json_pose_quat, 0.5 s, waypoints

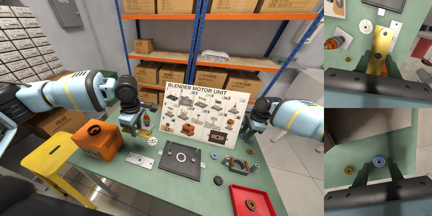R 651 -371 840, 0 0 -100, 99 -10 0, 46. L 464 189 962, -1 0 -100, -99 10 1, 40. Base. Head 12 40. Camera 187 17 1345, 75 15 -64, 20 -98 0
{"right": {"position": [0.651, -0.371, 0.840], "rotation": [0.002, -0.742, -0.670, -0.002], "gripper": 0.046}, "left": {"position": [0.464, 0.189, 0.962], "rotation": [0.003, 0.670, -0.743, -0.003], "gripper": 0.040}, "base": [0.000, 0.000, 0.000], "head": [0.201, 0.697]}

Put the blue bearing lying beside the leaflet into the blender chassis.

{"right": {"position": [0.653, -0.374, 0.821], "rotation": [0.000, -0.742, -0.670, -0.005]}, "left": {"rotation": [0.002, 0.669, -0.743, -0.002], "gripper": 0.000}, "base": [-0.001, 0.000, 0.000]}
